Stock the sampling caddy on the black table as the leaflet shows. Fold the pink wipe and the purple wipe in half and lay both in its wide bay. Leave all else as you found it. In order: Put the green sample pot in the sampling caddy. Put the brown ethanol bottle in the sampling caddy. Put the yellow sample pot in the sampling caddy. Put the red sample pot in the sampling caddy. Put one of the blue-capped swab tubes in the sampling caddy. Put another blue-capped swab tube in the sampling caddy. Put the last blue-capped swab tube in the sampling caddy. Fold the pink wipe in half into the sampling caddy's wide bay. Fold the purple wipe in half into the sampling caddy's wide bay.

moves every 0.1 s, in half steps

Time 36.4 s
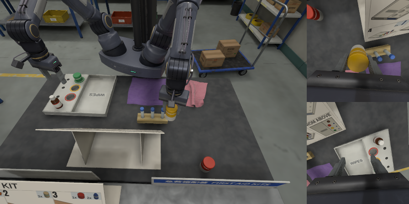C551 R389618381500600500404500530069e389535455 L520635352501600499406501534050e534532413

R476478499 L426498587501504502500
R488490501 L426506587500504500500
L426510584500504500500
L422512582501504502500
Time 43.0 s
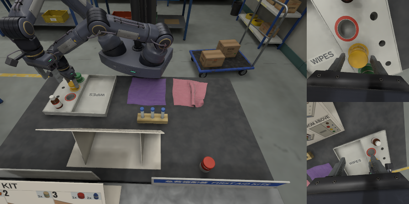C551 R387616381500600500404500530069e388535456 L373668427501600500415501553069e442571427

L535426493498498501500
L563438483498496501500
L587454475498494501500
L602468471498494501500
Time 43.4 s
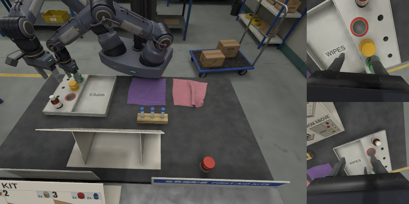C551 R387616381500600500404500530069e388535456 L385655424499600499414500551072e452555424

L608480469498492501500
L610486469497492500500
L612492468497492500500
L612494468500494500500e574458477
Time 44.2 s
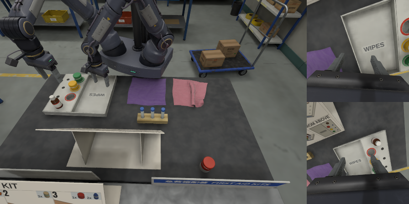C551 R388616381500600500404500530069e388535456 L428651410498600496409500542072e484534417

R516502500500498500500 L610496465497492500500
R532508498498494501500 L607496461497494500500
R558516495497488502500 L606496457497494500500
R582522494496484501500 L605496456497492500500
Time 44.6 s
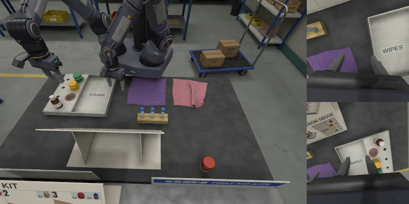C551 R394618380499600499403500525041e390535455 L453650400498600494407500537072e500529417

R597528494496482501500 L603496452497492500500
R603530492496480501500 L600496449498492501500
R606530493496478501500 L599496448498492501500
R605530491494478499500 L599496445497492500500
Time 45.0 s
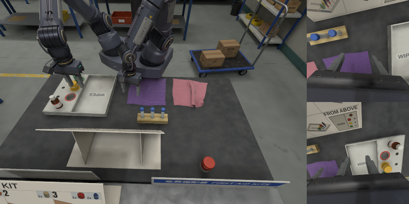C551 R415625378499600496401499511041e397535450 L475650389497600493405499531072e515527417

R606532493494480499500 L598496440496494498500
R606532493494480499500 L595496436497494500500
R606532493494478499500e540520461 L590494434497492500500
R605530491496480498500 L589494432496492501500
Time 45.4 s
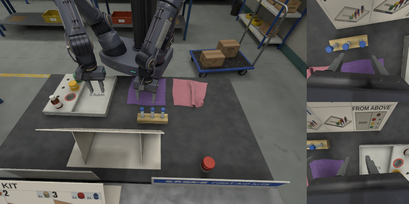C551 R438632375500600493400499495041e405538442 L495649375497600491403500526072e527528417

R605530491496480498500 L587496429496492501500
R605530494494480499500 L586496428497492500500
R607532494494478499500 L583496424497492500500
R606532493496478498500 L582494423497492500500
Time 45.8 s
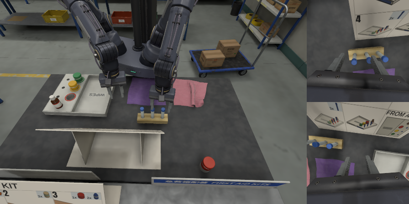C551 R461639373502599490402499480041e418543434 L513649359497599489402499520072e533531414

R605532491495480497500 L578494421496494498500
R603530492495480497500 L574496419496494498500
R602530494493480498500 L572496420497492500500
R602530494494478499500 L575496418497492500500
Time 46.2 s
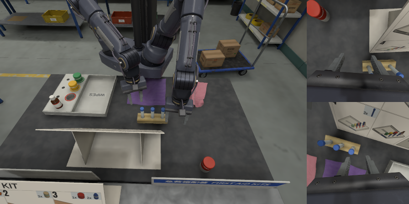C551 R481645371505599487406500467041e432551428 L528648344498599487401500516072e538537407

R590526495496482498500 L572496417497492500500
R576522496498486497500 L571500419496492501500
R556516499498488497500 L574502416494494499500
R534508501 L575508418496494498500
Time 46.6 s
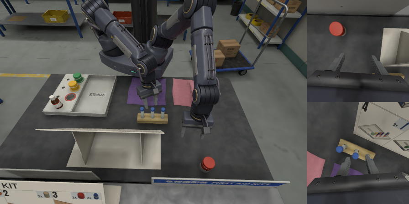C551 R501651369507599486411500454041e443559425 L546648323498599485401500510072e542547398

R513502500497498500500 L571514419497492500500
L569522423497492500500
L559534433497494500500
L544542450496496498500
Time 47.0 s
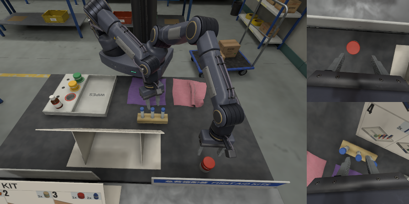C551 R503652369508599485411500454041e444560425 L560654306499599484400500505072e545565386

L525536473
L510526490497498500500
L502512499
R500498503
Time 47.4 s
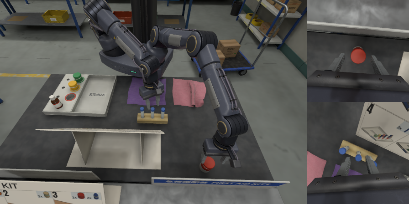C551 R502652369508599485411500454041e444560425 L564660302499598483400500504072e547573383

hold
hold
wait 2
R497498502 L497496502
R495498504 L495496504
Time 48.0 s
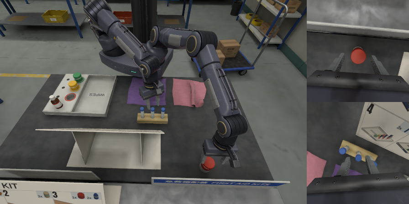C551 R502652369508599485411500454041e444560425 L564660302499598482400500504072e546573383

hold
hold
hold
R500512503 L498512504
R500528503 L497528505
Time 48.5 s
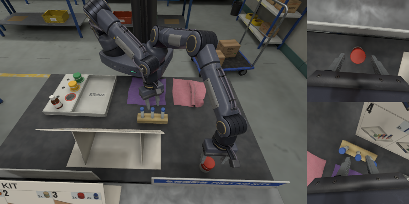C551 R502653369508599485411500454041e444560425 L563661302499598482400500504072e546573383

R500548503 L498550504
R501560502e505538481 L498560501
R501552502e504536482 L497554502
R500534503e504524489 L498534504
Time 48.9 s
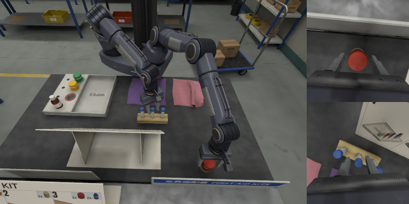C551 R503664369508599485411500454041e445567421 L563673302499598483400500504072e547579381

R498514504e503510498 L498512504
Re502504499 L500502503
hold
R498498501500498500477 L500496503500500500475
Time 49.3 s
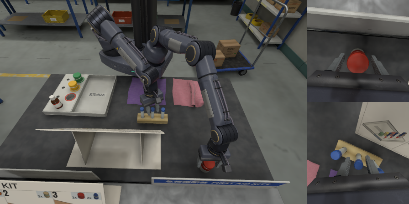C551 R503666369508599485411500454041e446567421 L563675302499598482400500504072e547581380

hold
hold
hold
hold
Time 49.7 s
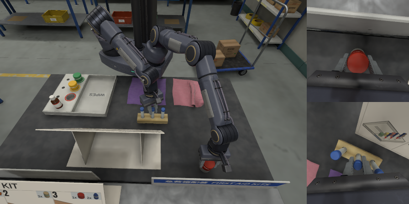C551 R502666369508599485412500453020e446568421 L563675302499598483400500504050e547580380

R500498503500500500496
R500496503 L497496502500500500496
R500484503 L497484502
R500466503 L498466504
R498438504 L495436509
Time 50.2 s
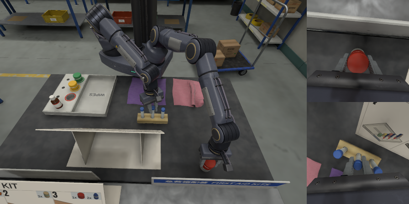C551 R503661369508599485412500453020e445566422 L563671302499598483400500504050e547578381

R495414504 L485414517500502500500e499440524
R488396504 L469406532500504500500e496420537
R478392507 L453412547500504500500e489410544
R454402513 L439424561500506500500
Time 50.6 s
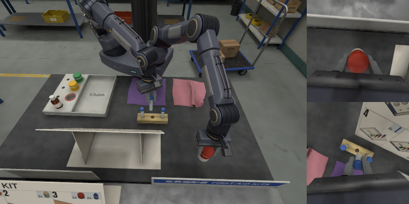C551 R499640370508599485412500453020e440555427 L556652310499598482400500506050e545561388

R434418519 L432440569500506500500
R415438524 L426456574500506500500
R403456528 L421466577501506502500
R395478529 L422476579503508500500
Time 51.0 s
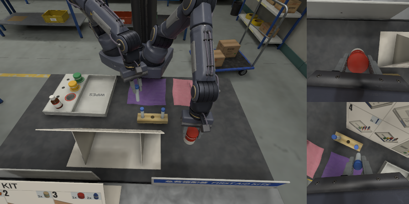C551 R481628375508599485412500453020e425543434 L540643325498598482401500511050e541544400

R391490530 L421480580502508499500
R390500531 L418486580500508500500
R392506531 L418490580500508500500
R391510533 L419494582501508502500
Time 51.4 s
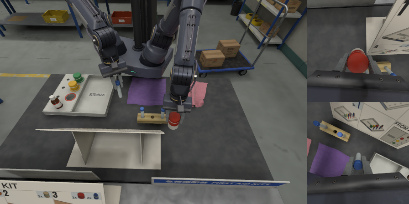C551 R458629381508599485412500453020e409536443 L523641342498598482401501517050e537534411

R393512536 L418496580501508502500
R393512539 L414496578500508500500
R397510540 L413496574500508500500
R398510542 L412496569500506500500
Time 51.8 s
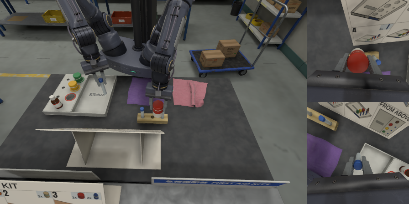C551 R435631389508599485412500453020e397533453 L505641358496598483403500522050e533529418

R396512546 L409498569500506500500
R400512548 L408496565500508500500
R401512552 L404496563501508502500
R404512555e459496561 L403498558501508502500
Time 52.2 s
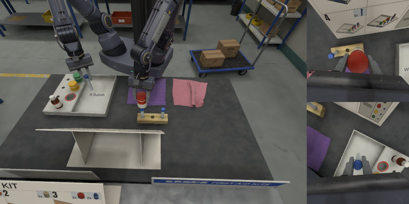C551 R414634400508599485412500453020e387531466 L485640372495598483404500527050e527526421

R403512558 L402498557501508502500
R403512558 L398498555500508500500
R407510560 L397496550500508500500
R408510565 L396496546500508500500e442508485
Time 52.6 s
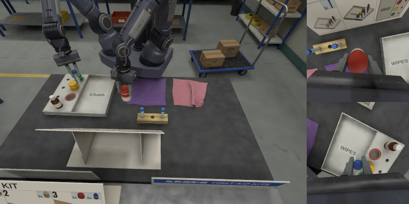C551 R394637412508599485412500453020e381530480 L463640383495598483406501533050e516526420

R410512566 L397498543501508502500
R412512566 L397498538501508502500
R412514566 L393496536500508500500
R414516565500500500500 L394496533500508500500
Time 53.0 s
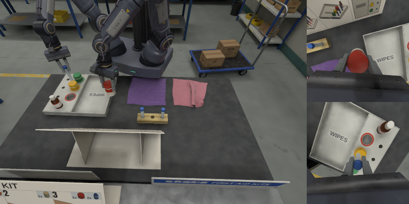C551 R375640426508599485412500453020e381529491 L441640391494599484408501538050e502528417

R414520565 L391498530500508503500
R425524557 L393498526500508503500
R437528547 L392498524500508500500
R464528528 L395500522500508500500
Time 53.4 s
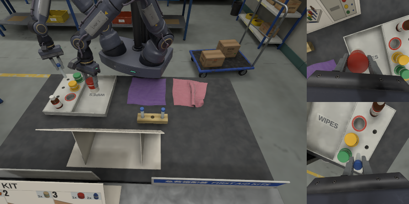C551 R359646437508598485412500453020e378530494 L417640396493599484410501544050e485533417

R484522515 L392504521498508501500
R497512505 L393508523500508503500
L396512523500506503500
L395518522500506500500
